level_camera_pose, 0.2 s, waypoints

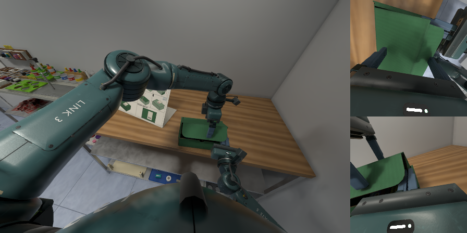R 229 450 340, 21 -1 98, 97 8 -21, 2. L 155 413 370, 0 100 -1, -15 -1 -99, 110. Base. Head 6 44. Camera 554, 0 69 72, 100 0 0
R557613335521499598597508479002 L539603343500600499485499401110 B500500500 E500500

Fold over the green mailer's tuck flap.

R557613335522500598597507478000 L539604343500600501485500401110
